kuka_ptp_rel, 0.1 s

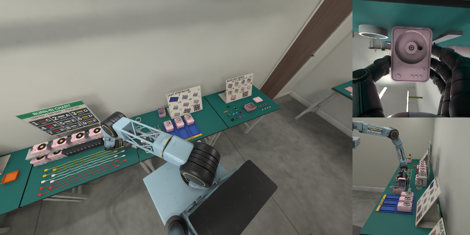R joints -27 91 9 64 130 -90 -103, 621 144 876, -20 -90 -38, 98 -22 -1, 76, tips 0 -52 176, 30 48 178, 0 48 178, -30 48 178. Torso joints 793. Camera 1 162 1936, 50 -34 -80, -57 -82 0

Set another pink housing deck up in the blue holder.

PTP_REL {A1 -0.07, A2 -1.98, A3 -0.35, A4 2.39, A5 0.48, A6 0.43, A7 0.26}
GRIP(61.1)
SET_torso({t1 1.2})
